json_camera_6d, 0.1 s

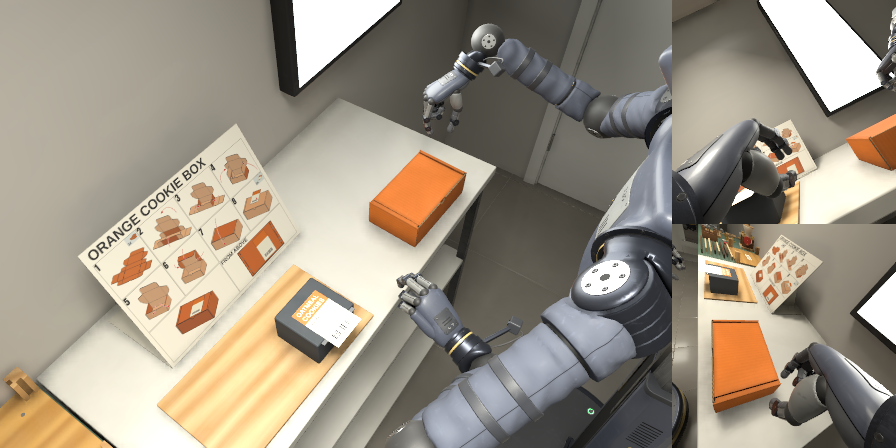R 247 -226 1430, 4 81 58, -98 15 -14, 20, tips 15 22 124, 15 70 125, 6 44 73, -10 40 65, -21 39 59. L 144 128 1181, -50 -23 83, 41 78 47, 22, tips 15 -27 124, 23 -65 125, 6 -65 125, -10 -40 66, -22 -39 59. Base. Camera 1962, -2 -63 -78
{"right": {"position": [0.247, -0.226, 1.430], "rotation": [0.198, 0.561, -0.804, -0.980, 0.145, -0.140], "gripper": 0.020, "thumb": [0.015, 0.022, 0.124], "index": [0.015, 0.070, 0.125], "middle": [0.006, 0.044, 0.073], "ring": [-0.010, 0.040, 0.065], "little": [-0.021, 0.039, 0.059]}, "left": {"position": [0.144, 0.128, 1.181], "rotation": [0.763, -0.574, 0.297, 0.409, 0.784, 0.466], "gripper": 0.022, "thumb": [0.015, -0.027, 0.124], "index": [0.023, -0.065, 0.125], "middle": [0.006, -0.065, 0.125], "ring": [-0.010, -0.040, 0.066], "little": [-0.022, -0.039, 0.059]}, "base": [0.000, 0.000, 0.000]}

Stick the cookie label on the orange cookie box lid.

{"right": {"position": [0.244, -0.228, 1.431], "rotation": [0.352, 0.538, -0.766, -0.933, 0.272, -0.237], "gripper": 0.022, "thumb": [0.015, 0.020, 0.124], "index": [0.015, 0.072, 0.125], "middle": [0.006, 0.044, 0.074], "ring": [-0.010, 0.041, 0.066], "little": [-0.021, 0.039, 0.060]}, "left": {"position": [0.123, 0.168, 1.156], "rotation": [0.804, -0.514, 0.298, 0.293, 0.780, 0.553], "gripper": 0.021, "thumb": [0.015, -0.028, 0.124], "index": [0.024, -0.066, 0.126], "middle": [0.006, -0.065, 0.126], "ring": [-0.011, -0.040, 0.066], "little": [-0.021, -0.039, 0.059]}, "base": [0.000, 0.000, 0.000]}
